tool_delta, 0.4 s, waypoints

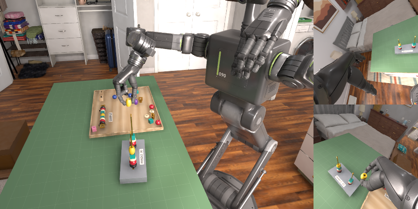R -111 421 742, 13 95 -28, -90 0 -43, 9, tips 15 29 124, 16 61 125, 7 45 62, -10 43 56, -22 42 51. L 233 204 539, 0 100 0, 77 0 64, 96, tips 15 12 123, 21 -106 124, 4 -106 125, -13 -107 122, -28 -104 102. Base. Camera 643, 0 51 86, 100 0 0

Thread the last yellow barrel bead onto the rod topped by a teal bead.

R517506506500500500491t501511497i502490497m500500500r500500500l500500500 L500500500 B500500500
